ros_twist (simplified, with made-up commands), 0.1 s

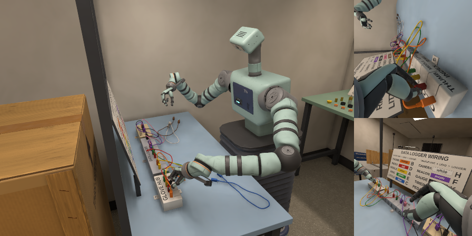R 441 -240 1059, 0 64 -77, 95 25 21, 14, tips 12 21 105, 13 58 106, 5 37 62. L 593 262 893, 67 -1 -74, 1 100 0, 0, tips 14 -30 104, 14 -48 106, 6 -38 53. Base. Camera 769 1018 1535, -26 -88 -40, -95 30 -5

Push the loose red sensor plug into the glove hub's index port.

right_twist: {linear: {x: 0.000, y: 0.000, z: 0.000}, angular: {x: 0.00, y: 0.00, z: 0.00}}
right_gripper: {position: 0.014}
right_thumb: {thumb_x: 0.000, thumb_y: 0.000, thumb_z: 0.000}
right_index: {index_x: 0.000, index_y: 0.000, index_z: 0.000}
right_middle: {middle_x: 0.000, middle_y: 0.000, middle_z: 0.000}
left_twist: {linear: {x: 0.000, y: 0.000, z: 0.000}, angular: {x: 0.00, y: 0.00, z: 0.00}}
left_gripper: {position: 0.000}
left_thumb: {thumb_x: -0.015, thumb_y: 0.134, thumb_z: 0.090}
left_index: {index_x: -0.034, index_y: -0.130, index_z: 0.109}
left_middle: {middle_x: 0.000, middle_y: 0.000, middle_z: 0.000}
cmd_vel: {linear: {x: 0.000, y: 0.000}, angular: {z: 0.00}}
